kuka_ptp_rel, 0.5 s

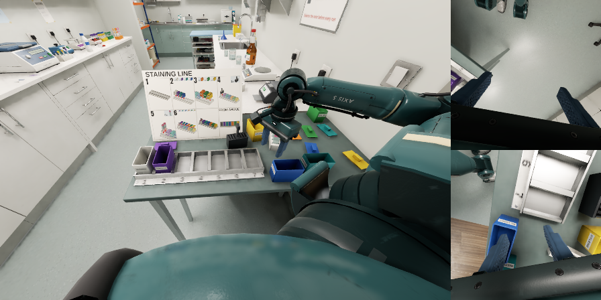R joints 115 94 -111 128 -89 93 -53, 312 -383 118, 1 1 -100, 100 -3 1, 58. L joints -24 129 48 119 129 -86 52, 345 233 282, 0 0 -100, 0 100 0, 110. Torso joints 447. Base. Head -34 45. Camera 96 -46 468, 59 -40 -70, -57 -82 0

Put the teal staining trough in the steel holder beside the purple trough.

R: PTP_REL {A1 -4.02, A2 20.61, A3 9.77, A4 -3.45, A5 -3.42, A6 6.94, A7 -5.07}
L: PTP_REL {A1 0.00, A2 -0.02, A3 -0.03, A4 0.07, A5 -0.04, A6 0.05, A7 0.03}
